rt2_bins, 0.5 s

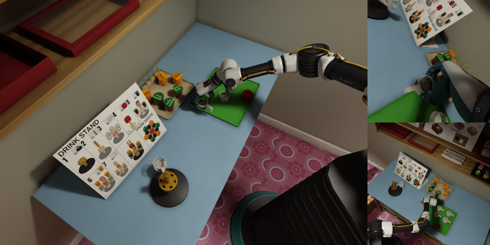R 339 -654 887, -1 0 -100, 99 -14 -1, 49, tips 15 15 124, 24 79 125, 6 79 125, -10 41 57, -22 41 52. Base. Camera 610 -32 1745, -14 -52 -84, -97 26 0

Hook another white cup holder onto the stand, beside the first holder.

0 182 172 137 126 128 61 165 128 128 128 128 128 128 128 128 128 127 129 127 128 128 128 128 128 128
